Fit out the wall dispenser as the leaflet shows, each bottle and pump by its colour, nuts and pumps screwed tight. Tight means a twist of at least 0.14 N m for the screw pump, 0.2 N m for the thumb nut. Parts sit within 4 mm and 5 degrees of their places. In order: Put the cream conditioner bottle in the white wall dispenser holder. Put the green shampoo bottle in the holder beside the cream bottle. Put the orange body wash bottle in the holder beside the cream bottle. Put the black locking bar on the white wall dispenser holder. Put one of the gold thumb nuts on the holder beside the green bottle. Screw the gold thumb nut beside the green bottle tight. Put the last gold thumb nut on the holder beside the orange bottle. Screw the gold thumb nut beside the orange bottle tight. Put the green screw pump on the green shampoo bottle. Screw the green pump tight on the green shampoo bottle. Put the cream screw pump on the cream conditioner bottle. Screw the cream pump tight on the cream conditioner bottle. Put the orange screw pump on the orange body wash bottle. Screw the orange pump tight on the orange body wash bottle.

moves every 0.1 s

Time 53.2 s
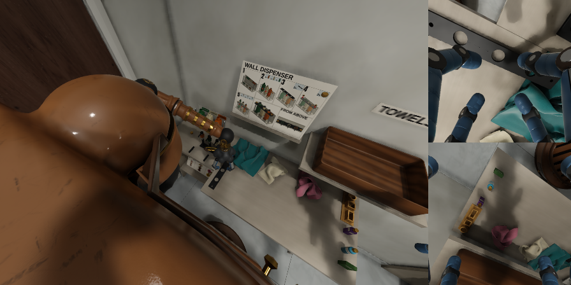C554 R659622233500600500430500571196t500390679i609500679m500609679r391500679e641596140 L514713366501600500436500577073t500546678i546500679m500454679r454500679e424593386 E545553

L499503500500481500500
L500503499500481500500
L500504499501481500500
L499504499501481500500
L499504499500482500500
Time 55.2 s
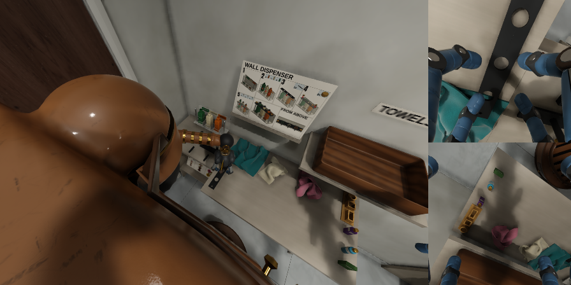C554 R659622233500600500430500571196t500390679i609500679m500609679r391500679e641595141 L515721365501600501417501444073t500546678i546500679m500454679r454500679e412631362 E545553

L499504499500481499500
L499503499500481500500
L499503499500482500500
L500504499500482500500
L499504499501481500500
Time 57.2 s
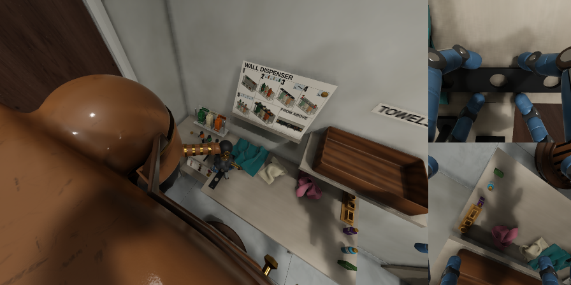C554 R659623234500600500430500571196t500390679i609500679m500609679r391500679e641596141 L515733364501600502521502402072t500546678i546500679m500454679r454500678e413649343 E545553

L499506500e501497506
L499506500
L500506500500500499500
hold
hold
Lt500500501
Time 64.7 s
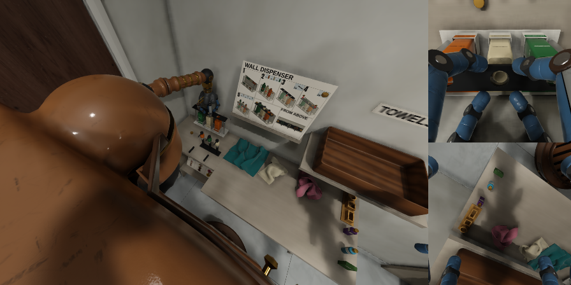C554 R659622233500600500430500571196t500390679i609500679m500609679r391500679e641596140 L490687463502600503402503480053t500537677i537502678m498464677r464498677e420596384 E545553

L500501499
L500501500
L500501500
L500502499
L500502499
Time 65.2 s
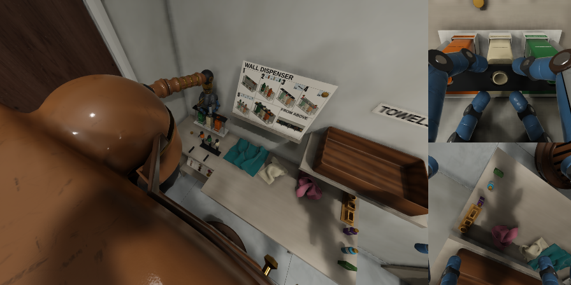C554 R659622233500600500430500571196t500390679i609500679m500609679r391500679e641596140 L490688464502600503402503480053t500537677i537502678m498464677r464498677e420597384 E545553

hold
hold
hold
L499499499500500501500
hold
L500500499
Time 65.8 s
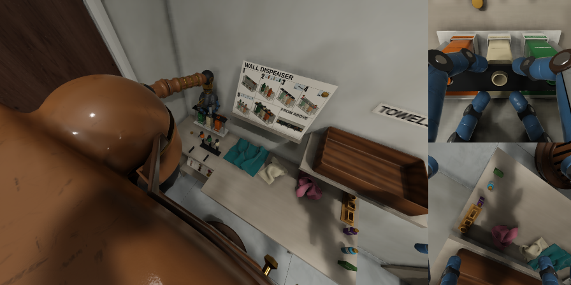C554 R659622233500600500430500571196t500390679i609500679m500609679r391500679e641596140 L490689464501600503402502480053t500537677i537502678m498464677r464498677e421597384 E545553

L500500499501500500500
L500501499
L500501500
L500501499
L500502498
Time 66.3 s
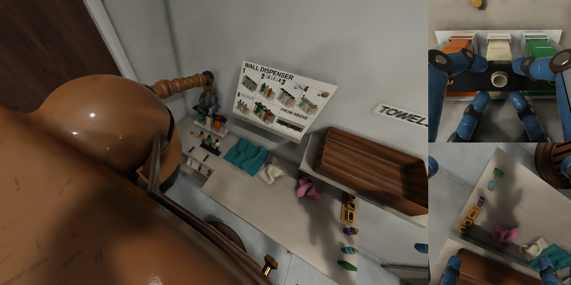C554 R659622233500600500430500571196t500390679i609500679m500609679r391500679e641596140 L490690464501600504402502480053t500537677i537502678m498464677r464498677e421598384 E545553

L499503498
L499504499
L499503499
L500502499
hold
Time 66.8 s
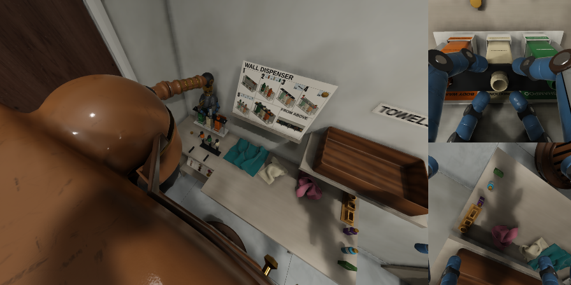C554 R659622233500600500430500571196t500390679i609500679m500609679r391500679e641596140 L490692464501600504402502480053t500537677i537502678m498464677r464498677e422599383 E545553

hold
L499499498
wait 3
L500499499t500498499i495498498m502504498r504502499
Lt500501500i500498499m502499500r499502500
Lt500505501i504498500m502494501r494502501
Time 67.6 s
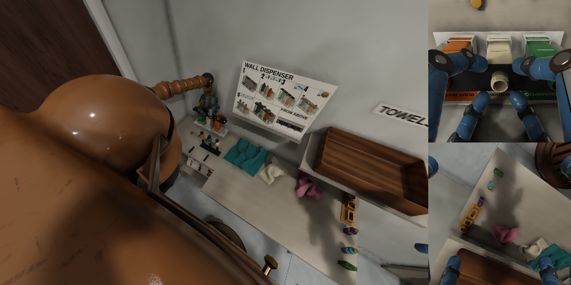C554 R659622233500600500430500571196t500390679i609500679m500609679r391500679e641596140 L490693464501600504402502480053t500537677i538502678m498464677r464498677e422600383 E545553

Lt500507502i506498501m502492502r492502502
Li506498501
Li503499501r497500501
L499498499t500501500
L499496499
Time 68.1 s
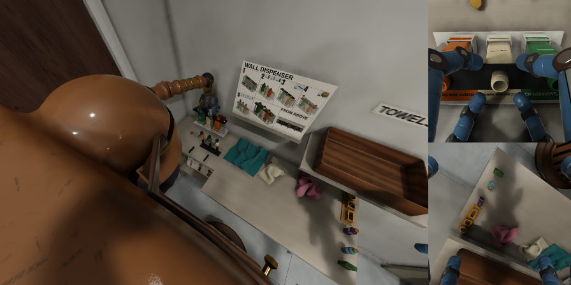C554 R659622233500600500430500571196t500390679i609500679m500609679r391500679e641596140 L490692464501600504402502480067t500544679i544500679m500457679r457500679e422599383 E545553

L500494499
L500494499
L500496499
hold
L500498499
hold
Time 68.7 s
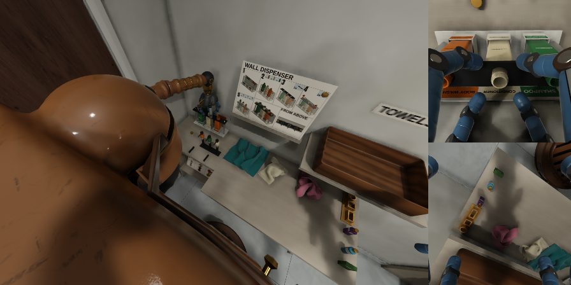C554 R659622233500600500430500571196t500390679i609500679m500609679r391500679e641596140 L490690464501600504402502480068t500544679i544500679m500456679r457500679e421599384 E545553

hold
L499495498t500494500i494500500m500506500r506500500
L497491497t500488500i489500500m500512500r511500500e499493502
L492487496t500496498i494500498m500507498r506500498
L486485494499500500500t500486494i480500491m500521491r521500491
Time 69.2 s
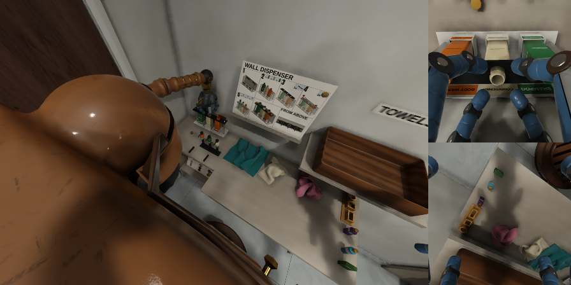C554 R659623233500600500430500571196t500390679i609500679m500609679r391500679e641596140 L487686463501600504402502480050t500536678i535500678m500466678r465500678e419596383 E545553

L478487490t500497500i497500500m500503500r504500500
L470490488499500500500t500494499i492500498m500508498r508500498
L463499487499500500500t500487494i481500491m500519490r518500491e475498487
L460510487498500500500t500503501i504500502m500496502r496500502
L460522489t500497500i496500499m500505499r505500499
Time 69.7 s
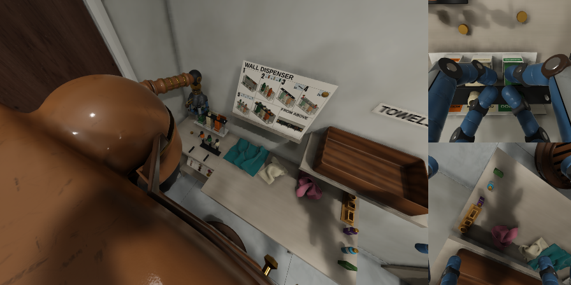C554 R659622233500600500430500571196t500390679i609500679m500609679r391500679e641595140 L469687457501600502402502480027t500526675i522500674m500479674r479500674e406595376 E545553

L463531490t500509505i514500507m500485507r486500507
L468537491499500501500m500491504e492516489
L472539493499500501500e498516493
L477535495499500501500t500502501e501516494
L482528496i501500501
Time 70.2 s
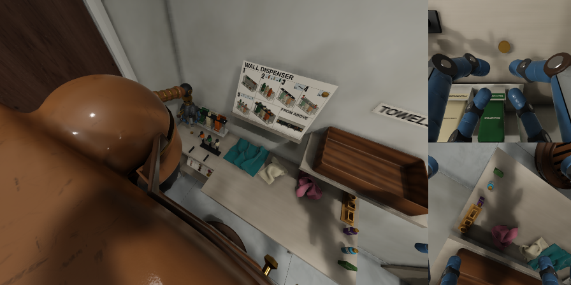C554 R660622233500600500430500571196t500390679i609500679m500609679r391500679e641596140 L454707454500600500402500480043t500532679i531500678m500469678r469500678e401604369 E545553

L488519496
L492512497
L496505498
hold
hold
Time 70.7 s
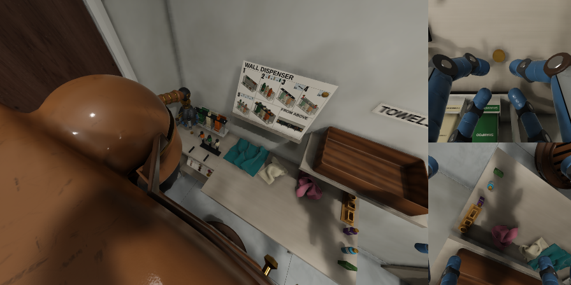C554 R659622233500600500430500571196t500390679i609500679m500609679r391500679e641596140 L451712453500600500402500480043t500532679i532500679m500469679r469500678e401608368 E545553

hold
hold
L499503499t500498499i497500499m500502499r502500499
L499509499t500492497i488500495m500511496r510500496
L500517498t500498499i497500499m500502499r502500499
L501522498500500500500t500493498i490500496m500510496r510500496
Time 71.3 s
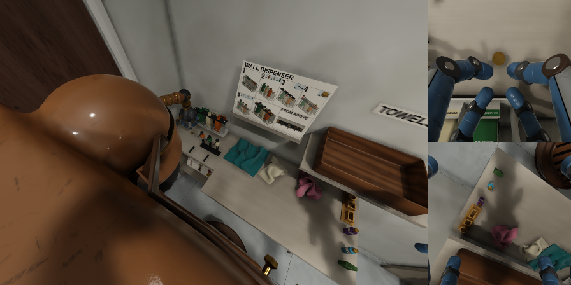C554 R659622233500600500430500571196t500390679i609500679m500609679r391500679e641596140 L451716453500600500402500480032t500527677i525500676m500475676r474500676e402610368 E545553

L500526499t500503502i505500503m500495503r496500503e512512503
L500528499t500498499i497500499m500504499r503500499e513512503
L500525499t500504502i507500503m500494503r494500503
L500522498
L499516498
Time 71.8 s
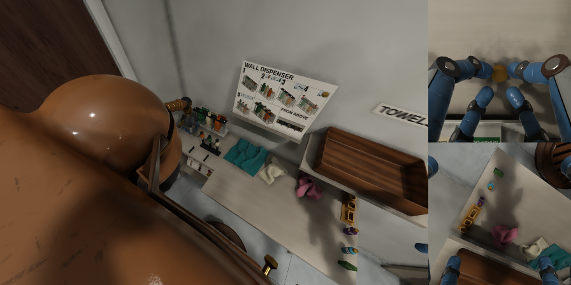C554 R659622233500600500430500571196t500390679i609500679m500609679r391500679e641595140 L451731453500600499402500480036t500528678i528500678m500473678r472500678e408617368 E545553

L499510498
L500505499
L500503499
hold
hold
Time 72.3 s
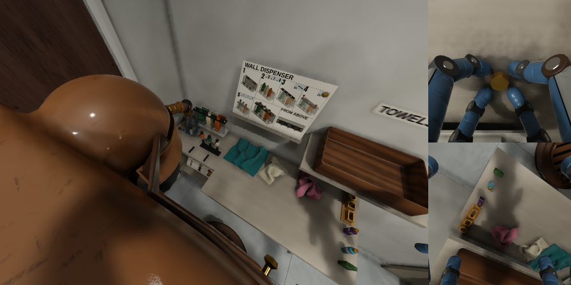C554 R659622233500600500430500571196t500390679i609500679m500609679r391500679e641595140 L451735452500600500402500480039t500529679i530500679m500471679r471500679e409619368 E545553

hold
Lt500494500i495500500m500505500r505500500
Lt500489500i489500500m500511500r511500500
Lt500489500i488500500m500512500r512500500
Lt500497499i494500498m500506498r505500498
Lt500494496i490500494m500511494r509500494
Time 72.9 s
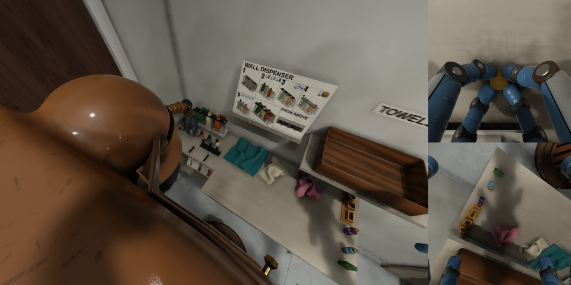C554 R659622233500600500430500571196t500390679i609500679m500609679r391500679e641595140 L451734453500600500402500480022t500521680i521500680m500479680r479500680e409619368 E545553

Lt500489493i485500490m500517489r515500490
L500497500t500492496i490500495m500511494r511499495
L500495500r510499495
L500489500
L500483501m501510495
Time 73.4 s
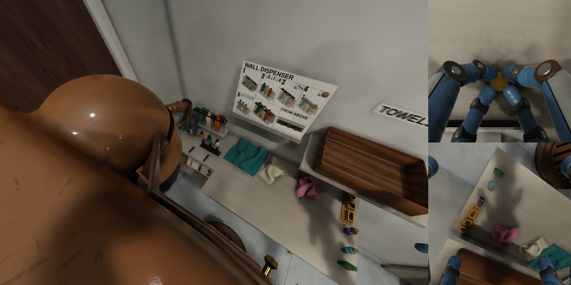C554 R659622233500600500430500571196t500390679i609500679m500609679r391500679e641595140 L451733453500600500402500480020t500520678i520500678m499480678r480501678e409618368 E545553

L500475504e495486504
L500467506501500499500e492482505
L500460509t500492496i490501495m501511494e491480504
L500456511501500498500e493480505
L502453514502500498500t500491495i488501494m500513493r512499494e495478507
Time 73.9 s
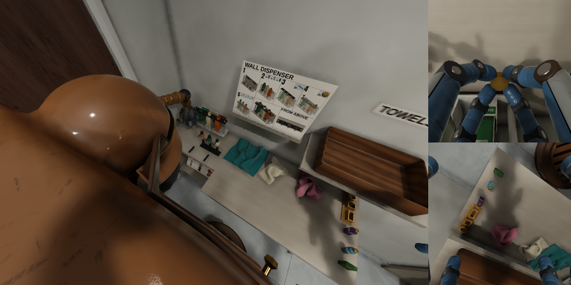C554 R659622233500600500430500571196t500390679i609500679m500609679r391500679e641595140 L451714458501600502402502480020t500520678i520500678m500480678r480501678e403609369 E545553

L504452515t500489494i486500493m500515492r514499493e498477508
L506455518502500499500t500493496i491500495m500510495r509499495e503479511
L508459523502500498500t500492495i489500494m500512493r511499494e509481514
L510465526502500498500t500493496i491501495m501511494r509499495
L512472528502500498500
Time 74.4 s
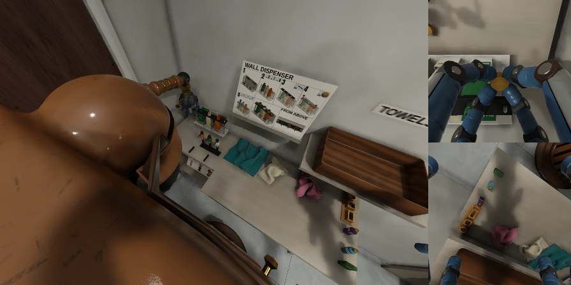C554 R660622233500600500430500571196t500390679i609500679m500609679r391500679e641596140 L455691470504600506402505480020t500520678i520500678m500480678r480500678e405598375 E545553

L512480527502500499500
L510487524m500510495
L509492518502499500500t500491496i489500495m500512494r511500495
L506496512t500493497i491500496m500511495r509500496
L503498506501500500500
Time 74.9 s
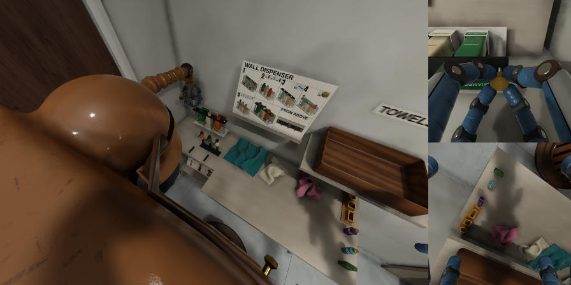C554 R659622233500600500430500571196t500390679i609500679m500609679r391500679e641595140 L460685482505600508402507479020t500520678i520500678m500480678r480501678e415595382 E545553

L501499502
Lt500492496
hold
hold
L500501498501500500500
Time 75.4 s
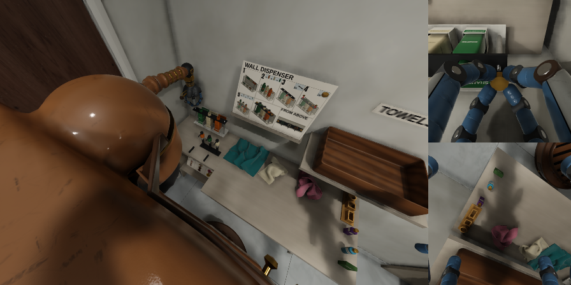C554 R659622233500600500430500571196t500390679i609500679m500609679r391500679e641595140 L461685483505600508402507479020t500520678i520500678m500480678r480501678e417595382 E545553

L499505497
L499506496e501501500
L499506496501500499500
L499504497i490501495m500512494r510499495
L500503498i491501495m500511494
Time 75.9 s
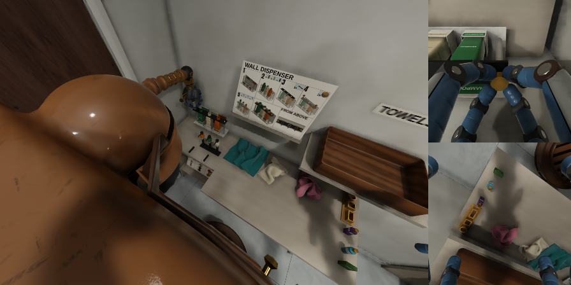C554 R659622233500600500430500571196t500390679i609500679m500609679r391500679e641595140 L460689482506599509402508480020t500520678i520500678m500480678r480500678e415597381 E545553

L501501499
L501500500r509500495
L501499500
L501499500
L501499500
